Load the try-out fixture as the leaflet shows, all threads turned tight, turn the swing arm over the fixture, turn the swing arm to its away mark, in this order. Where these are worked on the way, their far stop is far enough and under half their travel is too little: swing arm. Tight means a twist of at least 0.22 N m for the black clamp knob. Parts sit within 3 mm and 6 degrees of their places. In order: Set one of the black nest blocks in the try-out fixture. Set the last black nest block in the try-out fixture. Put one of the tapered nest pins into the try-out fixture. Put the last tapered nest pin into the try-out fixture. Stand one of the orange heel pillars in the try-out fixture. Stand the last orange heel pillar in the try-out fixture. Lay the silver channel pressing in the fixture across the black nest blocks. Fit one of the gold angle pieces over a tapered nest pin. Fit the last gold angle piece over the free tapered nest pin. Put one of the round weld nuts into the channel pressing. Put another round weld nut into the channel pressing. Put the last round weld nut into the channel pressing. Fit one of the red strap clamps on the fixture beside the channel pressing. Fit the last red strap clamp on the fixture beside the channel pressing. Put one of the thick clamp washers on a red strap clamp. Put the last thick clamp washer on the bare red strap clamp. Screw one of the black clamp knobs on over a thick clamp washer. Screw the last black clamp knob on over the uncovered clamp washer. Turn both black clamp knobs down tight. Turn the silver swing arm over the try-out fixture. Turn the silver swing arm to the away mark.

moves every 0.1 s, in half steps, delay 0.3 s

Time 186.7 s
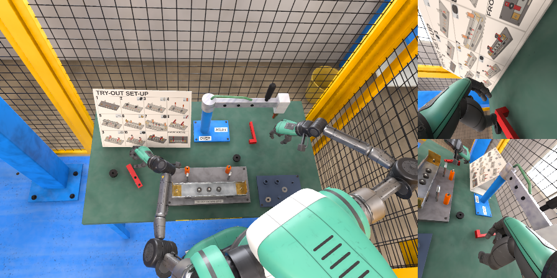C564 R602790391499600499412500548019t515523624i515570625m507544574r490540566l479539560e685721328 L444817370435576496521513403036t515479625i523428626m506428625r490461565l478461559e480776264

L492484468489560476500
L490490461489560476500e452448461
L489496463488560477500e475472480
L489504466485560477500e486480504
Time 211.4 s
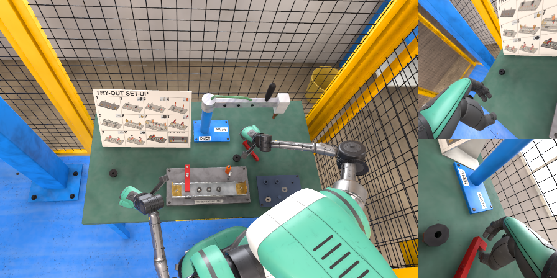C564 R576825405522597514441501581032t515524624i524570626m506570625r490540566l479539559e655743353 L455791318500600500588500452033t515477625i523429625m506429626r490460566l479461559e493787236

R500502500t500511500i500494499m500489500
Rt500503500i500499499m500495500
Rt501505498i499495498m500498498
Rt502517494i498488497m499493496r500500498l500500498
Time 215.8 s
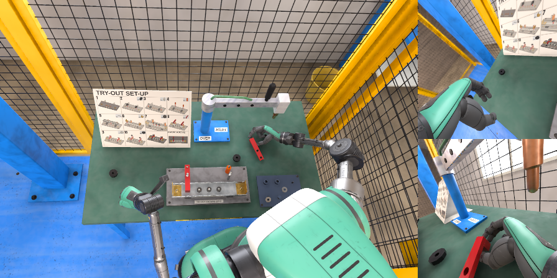C564 R583827409423557473455480587028t515524625i524567625m506567625r490540566l478540558e651743355 L455791318500600500588500452033t515477625i523429625m506429626r490460566l479461559e493787236

R551468498500504500500e559476476
R539462475500506500500e575466465
R519452451502506501500t499501500e582456453
R499444438503504500500
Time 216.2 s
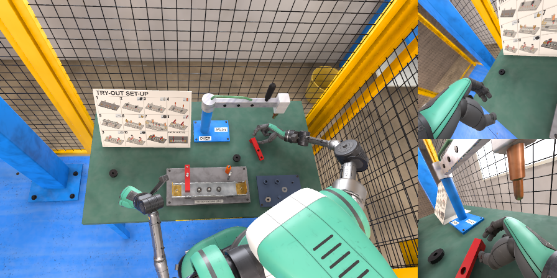C564 R591823410422557474456480588031t516523625i524569625m506569625r490540566l479539559e658740352 L455791318500600500588500452033t515477625i523429625m506429626r490460566l479461559e493787236

R480434448501500498500
R468428466498496499500
R457428486497494500500
R458438497497492503500
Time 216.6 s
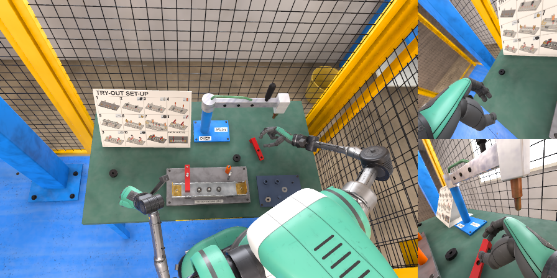C564 R592810399422558477459480589030t515524625i524569625m506569625r490540566l479539559e674731342 L455791318500600500588500452033t515477625i523429625m506429626r490460566l479461559e493787235

R473464501
hold
R500500500
hold
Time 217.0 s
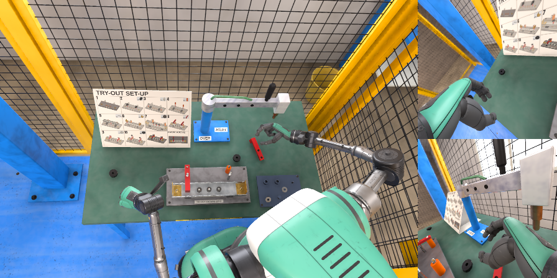C564 R584798397423557474456480587030t515524625i524569625m506569625r490540566l479539559e677727339 L455791318500600500588500452033t515477625i523429625m506429626r490460566l479461559e493787235

hold
R498504499
hold
Re505512491
hold
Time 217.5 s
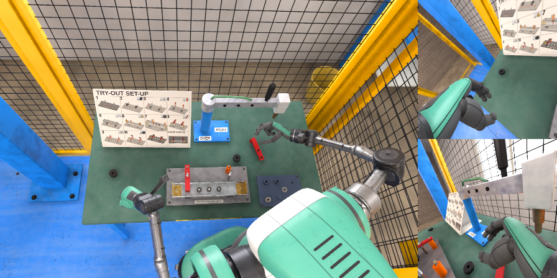C564 R584797397422557473455480587030t515524625i524569625m506569625r490540566l479539559e677727339 L455791318500600500588500452033t515477625i523429625m506429626r490460566l479461559e493787235

R504504501e508508491
Re507514488
hold
Re506508489
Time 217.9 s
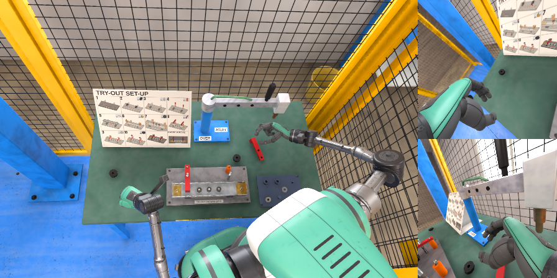C564 R584797397422557473455481587030t515524625i524569625m506569625r490540566l479539559e677728338 L455791318500600500588500452033t515477625i523429625m506429626r490460566l479461559e494787235

hold
Re506512489
R500500500500500500500
R501504498e506510489
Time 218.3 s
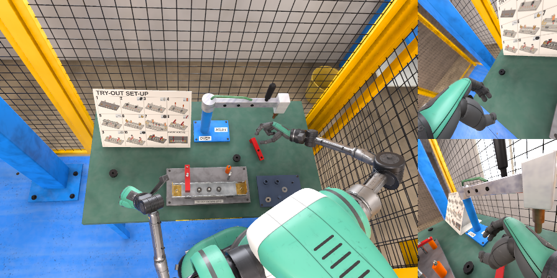C564 R584797397422557473455480587030t515524625i524569625m506569625r490540566l479539559e678731336 L455791318500600500588500452033t515477625i523429625m506429626r490460566l479461559e493787235

Re505510491
Re504514488
hold
Re503512490
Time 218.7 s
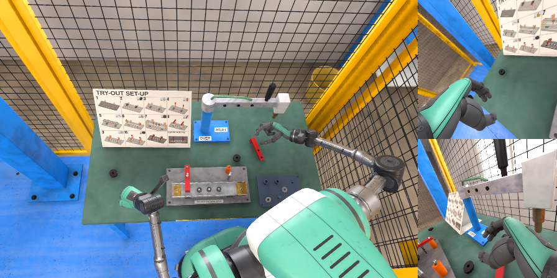C564 R584797397422557473455480587030t515524625i524569625m506569625r490540566l479539559e679734335 L455791318500600500588500452033t515477625i523429625m506429626r490460566l479461559e493787236

Re503516490
Re504520485
R500502500501500498500e504518485
R509498486505502491500e515482484
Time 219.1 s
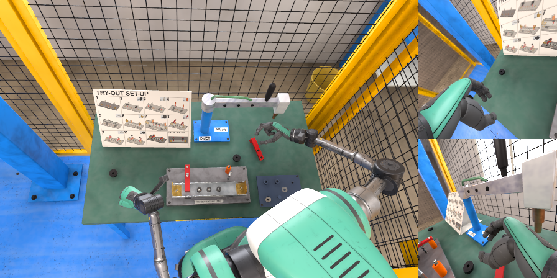C564 R584797397422557473455481587030t515524625i524569625m506569625r490540566l479539559e680738332 L455791318500600500588500452033t515477625i523429625m506429626r490460566l479461559e493787235

R517488470509504479500
R520484460513504474500
R520482457513504474500
R525484466513500465500e497382507
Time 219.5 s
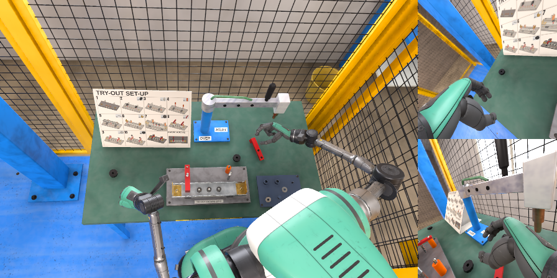C564 R585797396424559474456480587030t515524625i524569625m506569625r490540566l479539559e681739330 L455791318500600500588500452033t515477625i523429625m506429626r490460566l479461559e493787236

R534484484513492449500e476362519 Le497498500
R532484502515488443500e448354532
R523480516521484442500
R522492518521482442500
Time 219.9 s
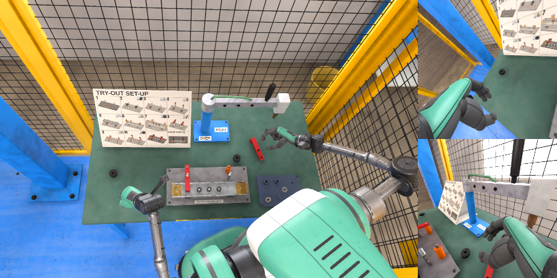C564 R593794387443580484453483586030t515524625i524569625m506569625r490540566l479539559e683709330 L455792318500600500588500452033t515477625i523429625m506429626r490460566l479461559e493788236

R522492518522484441500
R517496511518488455500
R509500505
R504502501501498496500
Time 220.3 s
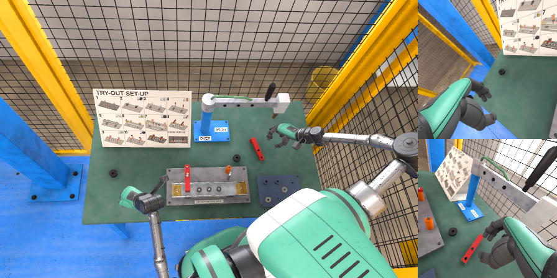C564 R600791391479597493440493580030t515524625i524569625m506569625r490540566l479539559e670688337 L455791318500600500588500452033t515477625i523429625m506429626r490460566l479461559e493787235

hold
hold
hold
R499500502
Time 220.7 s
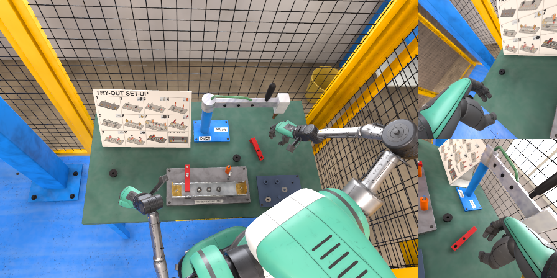C564 R603791392499600500435499576030t515524625i524569625m506569625r490540566l479539559e658678339 L455791318500600500588500452033t515477625i523429625m506429626r490460566l479461559e493787236

R503496505503502500500
R510490510507504501500
R517482514509508502500
R523474519512510502500
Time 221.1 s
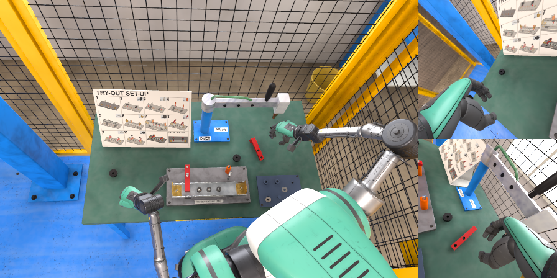C564 R603790393499600500435499576030t515524625i524569625m506569625r490540566l479539559e658678339 L455791318500600500588500452033t515477625i523429625m506429626r490460566l479461559e493787236

R528468523514512501500e532496467
R532464524516514500500e542502462
R536464522516516500500e543504457
R540464517516518500500e542508454
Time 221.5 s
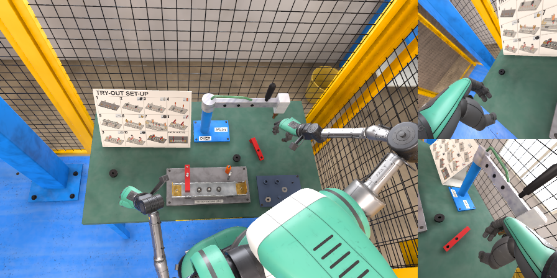C564 R607786396498600507439494579030t515524625i524569625m506569625r490540566l479539559e661677336 L455791318500600500588500452033t515477625i523429625m506429626r490460566l479461559e493787236

R540468512513518500500e544512453
R536472503508516499500e542518454
R529478496504514498500e543526457
R520486488500512500500e540532460
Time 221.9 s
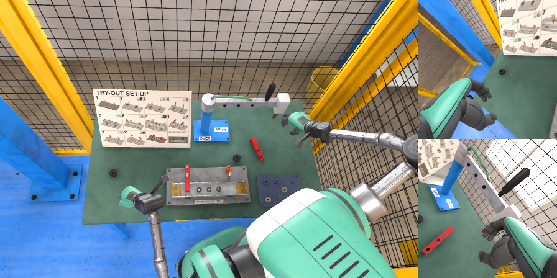C564 R615777401499598519450483585030t515524625i524569625m506569625r490540566l479539559e674680324 L455791318500600500588500452033t515477625i523429625m506429626r490460566l479461559e493787235

R511492480496508499500e536538465
R500498472493504499500e532542470
R488502467490498500500e529544477
R476504463487492500500e523546485
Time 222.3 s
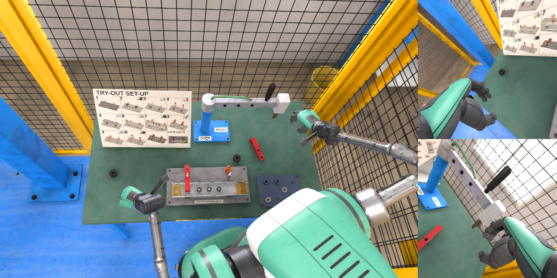C564 R620773400501598522458481589030t515524625i524569625m506569625r490540566l479539559e681686318 L455791318500600500588500452033t515477625i523429625m506429626r490460566l479461559e493787235

R468504461484488500500e518542491
R462504458484484500500e515546497
R460502457487480500500e511540499
R460500460489480501500e510534500
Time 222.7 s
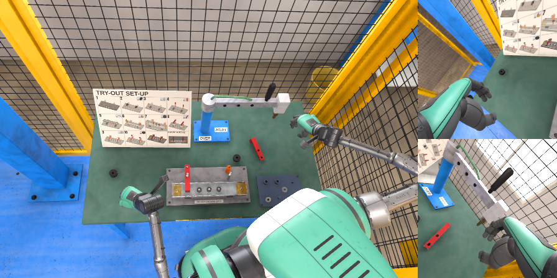C564 R617772391501599513455489589030t515524625i524569625m506569625r490540566l479539559e689698312 L455791318500600500588500452033t515477625i523429625m506429626r490460566l479461559e493787235

R465498464490480500500e503528505
R470496468493482499500e501522506
R475498474493484499500e505520504
R481498482494488501500e502514504
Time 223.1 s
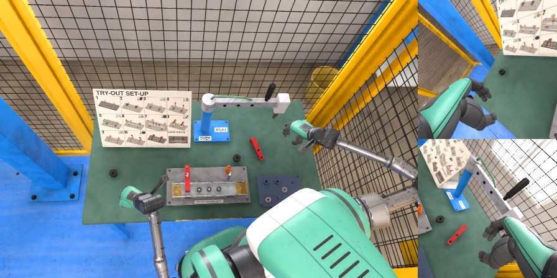C564 R608772382499600504443497582030t515524625i524569625m506569625r490540566l479539559e690706313 L455791318500600500588500452033t515477625i523429625m506429626r490460566l479461559e493787235

R490500490497494500500
R497504495
R498502499
hold
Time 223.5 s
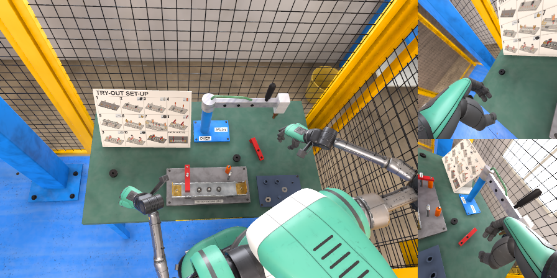C564 R603771377500600499434500575030t515524625i524569625m506569625r490540566l479539559e691709314 L455791318500600500588500452033t515477625i523429625m506429626r490460566l479461559e493787236

hold
R486534520497526503500t500498500i500502500m500502500
R473566540495554506500t500497500i500503500m500503500
R469574544497564507500
R472566541498566506500
